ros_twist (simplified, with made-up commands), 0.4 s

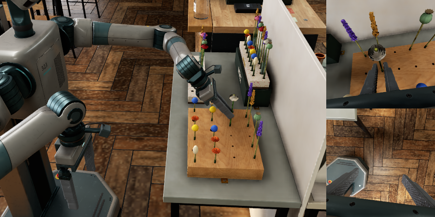R 378 -424 187, 0 0 -100, 0 -100 0, 128. L 779 81 107, 64 6 -77, 9 -100 0, 17. Base. Camera 715 -1048 926, -14 80 -58, 99 16 -1

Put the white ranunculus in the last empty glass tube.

right_twist: {linear: {x: 0.000, y: 0.000, z: 0.000}, angular: {x: 0.00, y: 0.00, z: 0.00}}
right_gripper: {position: 0.128}
left_twist: {linear: {x: 0.000, y: -0.001, z: 0.000}, angular: {x: -0.01, y: -0.01, z: 0.00}}
left_gripper: {position: 0.006}
cmd_vel: {linear: {x: 0.000, y: 0.000}, angular: {z: 0.000}}
